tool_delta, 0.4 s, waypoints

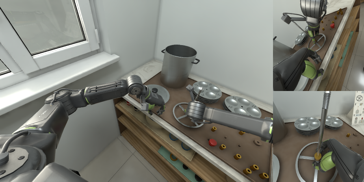R 305 531 404, -15 86 49, 98 7 17, 37, tips 15 21 124, 24 73 125, 6 73 126, -10 40 66, -22 39 59. L 97 497 366, 0 100 0, -98 0 -19, 24, tips 15 -27 124, 24 -66 125, 6 -66 125, -10 -40 66, -21 -39 60. Base. Camera 1439, 0 68 73, 100 0 0

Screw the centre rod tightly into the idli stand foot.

R499503501545501431499t500500500i500500500r500500499l500500499 L499412520500499500501t500500500i500500500m501500500r500500500l500500500 B500500500
